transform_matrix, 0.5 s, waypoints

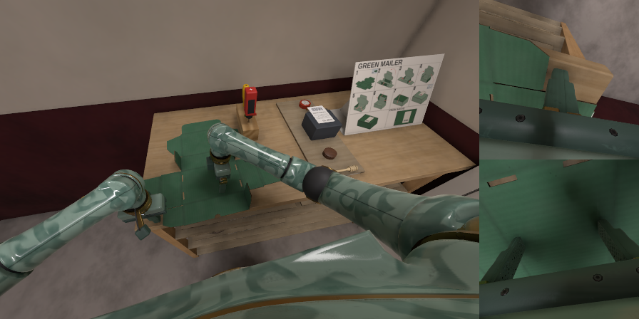R 457 -31 16, 0 13 -99, -100 1 0, 100. L 359 197 12, 1 2 -100, 1 100 2, 0. Base. Head -15 53. Camera 116 -19 571, 58 -16 -80, -26 -97 0
right matrix: -0.009 -1.000 0.001 0.457 -0.992 0.009 0.129 -0.031 -0.129 0.000 -0.992 0.016; gripper: 0.100
left matrix: -1.000 0.007 0.009 0.359 0.007 1.000 0.018 0.197 -0.009 0.018 -1.000 0.012; gripper: 0.000
base: 0.000 0.000 0.000
head: -0.261 0.925

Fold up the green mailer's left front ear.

right matrix: -0.005 -1.000 -0.004 0.456 -0.991 0.005 0.134 -0.030 -0.134 0.004 -0.991 0.011
left matrix: -1.000 0.007 0.007 0.360 0.007 1.000 0.017 0.183 -0.007 0.017 -1.000 0.028
head: -0.260 0.926
